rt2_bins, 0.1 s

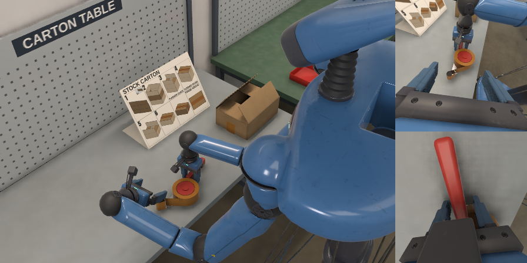R 543 -130 18, -1 -1 -100, -100 -3 1, 50. L 533 126 220, 3 -82 -57, -100 -2 -2, 93. Base. Camera -123 803 1348, 41 -61 -68, -84 -54 -2

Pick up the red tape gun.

0 128 128 128 128 128 128 120 128 128 128 128 128 128 0 128 128 128
